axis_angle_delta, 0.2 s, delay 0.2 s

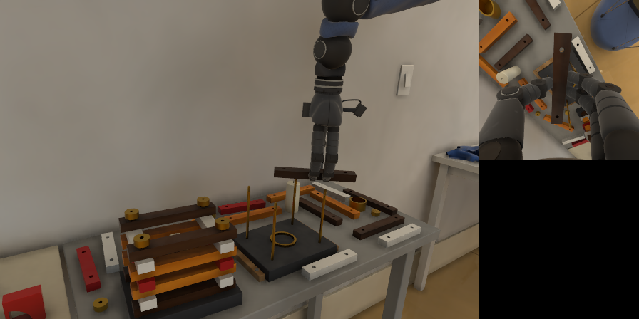R 607 -297 200, 1 -1 -100, -58 82 -1, 20, tips 0 -21 176, 15 22 178, -15 22 178. Base. Camera 261 379 456, 63 -72 -31, -75 -66 2

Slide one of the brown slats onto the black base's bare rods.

position: 0.6 5.4 0.0; rotation: 0.00 -0.01 1.00 29.3; gripper: 0.5; thumb: 0.0 1.7 -0.7; index: 0.0 -1.3 -0.5; middle: 0.0 -1.3 -0.5
base: 0.0 0.0 0.0
